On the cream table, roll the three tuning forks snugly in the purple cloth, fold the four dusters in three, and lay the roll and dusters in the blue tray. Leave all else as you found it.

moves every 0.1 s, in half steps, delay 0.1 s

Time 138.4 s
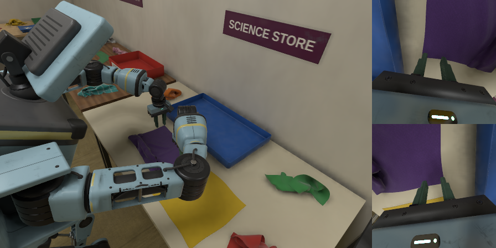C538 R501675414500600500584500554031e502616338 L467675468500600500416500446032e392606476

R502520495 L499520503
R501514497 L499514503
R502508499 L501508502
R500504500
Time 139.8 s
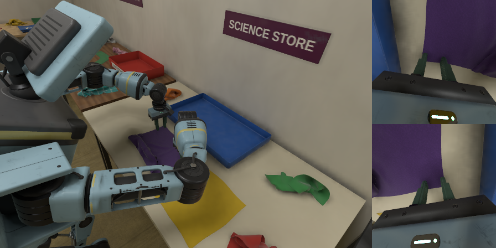C538 R502680414500600500584500554031e502618338 L467680468500600500416500445032e392609475

R500510500500500500496 L500508500501502502495
R497508499
R497508497500500500494 L497508499500500500495
R497508497500500500495
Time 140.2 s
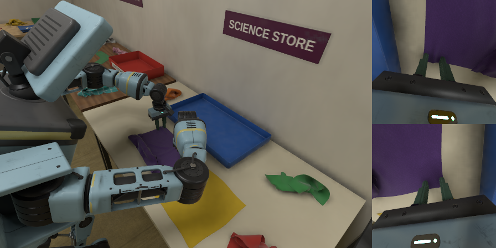C538 R501680414500600500584500554025e502618337 L467680468500600500416500446023e392609475

R497508497500500500494 L495506498500500500495
R497508497 L495506498
R497508497501500502494 L496506500500500500496
R497508497 L495508498
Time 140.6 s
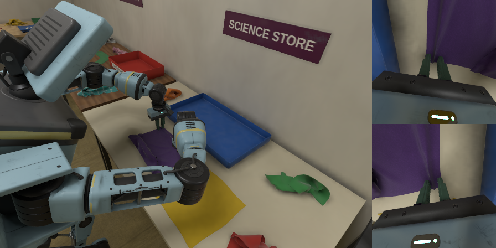C538 R501680413500600500584500554013e502618337 L467680468500600500416500446014e392609476

R497508497498500501496 L495508498500500500496
R494508496
R495508498500500500497 L497506499501500502497
R497508497 L495506498
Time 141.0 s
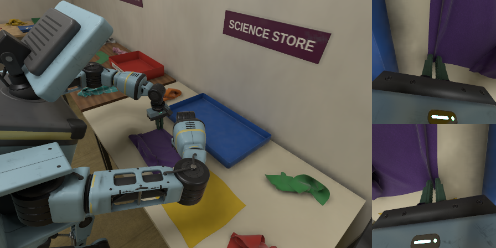C538 R500680413500600500584500554002e502618337 L466680467500600500416500446003e391609476

R497508497500500500497 L495508498500500500497
R496508495 L495508498
R496508495
R497508497499500503504 L497506497
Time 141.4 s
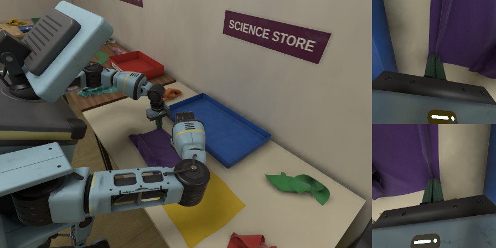C538 R499680412500600501584499554001e502618336 L465680467501600500416501446002e390608477

L497508499
L498508501498500501504
hold
hold
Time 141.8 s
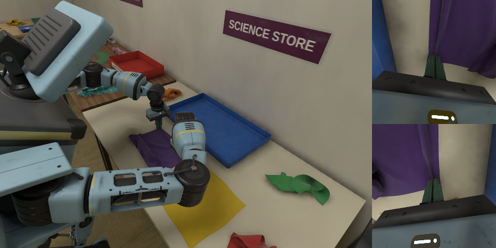C538 R499680412500600500584500554002e502619336 L465680467500600500416500446002e390609477

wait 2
R497496497 L496496500501500502500
R493484494 L492484497
R491468493499500498500 L490468495
R488460492 L486460492
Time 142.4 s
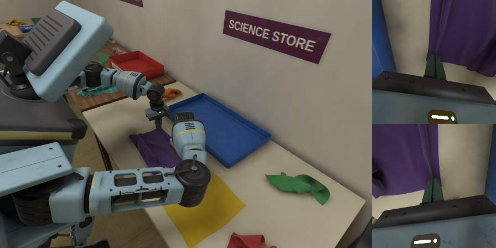C538 R498678411499600500584500554002e503617335 L464677466500600500416500446002e389607478

R486460491 L484460491
R485460489 L484462491
R482460486 L479462489
R476460483 L475460486
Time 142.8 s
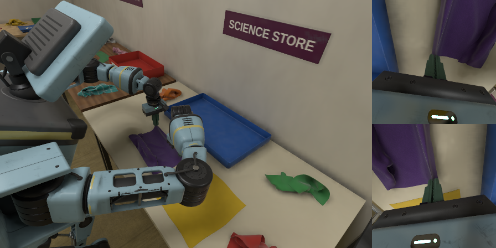C538 R495669409500600500584500554002e504614333 L461669464500600500416500446002e386602481

R473460480 L470460484e481470512
R471462479 L468462482501500502500
R468468478 L467466481
R468474478 L467474481
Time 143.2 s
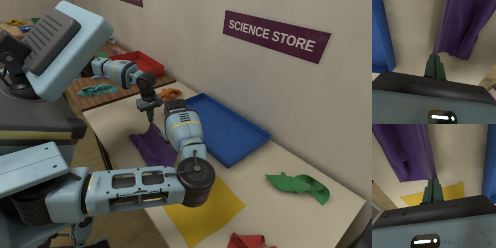C538 R489660405500600500584499554002e505610330 L454660460500600500416500446002e381597483

R468480478e503486490 L465480481
R465486477e503488490 L464486479
R463490476 L462490478
R462492474 L459492477
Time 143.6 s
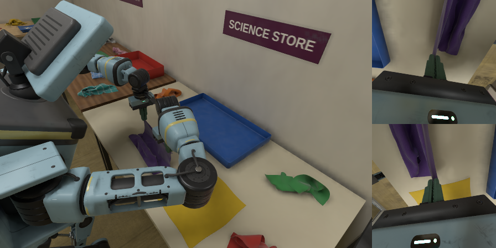C538 R482656401501600500584499554002e505608328 L447656456500600500416500446002e376595486

R465492475 L462492478
R465494477 L464494479
R471496481498500501500 L470496484
R479498484 L478498487e487492505
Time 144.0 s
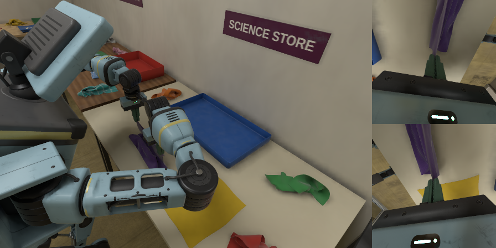C538 R474655396501600500584499554002e505608326 L439654451500600501416500446002e371594487

R490500491 L487500494
hold
hold
hold
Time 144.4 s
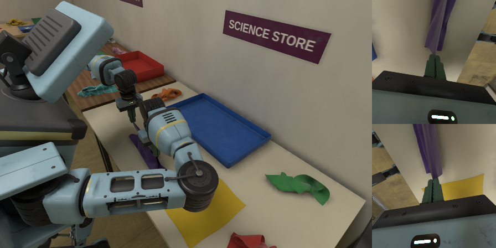C538 R472654394500600500584500554002e505609326 L437654450500600500416500446002e371593488

hold
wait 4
R492502495 L492504495
R482504487 L483506489
R475508484 L475508486498500501500
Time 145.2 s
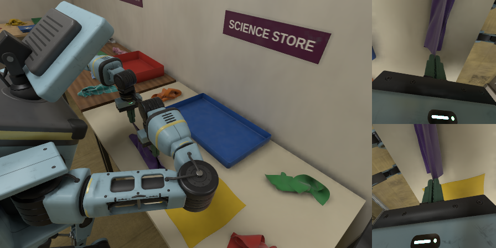C538 R470655393500600500584500554002e505609326 L435654448500600501416500446002e370593488

R472510483 L472510483
R471512481499500503500e499502498 L471512481
R471514481e499502498 L471516481
R471516481 L472516483
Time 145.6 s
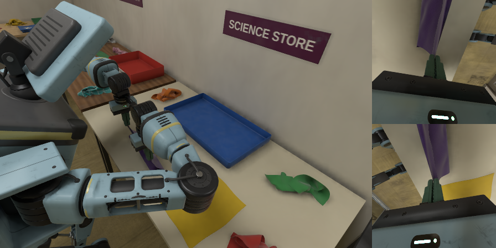C538 R463657389500600500584500554002e505610326 L429657444500600500416500446002e367595489

R470518484 L472518483
R472522483 L472522483
R475526484 L472526483
R475530484 L475530484
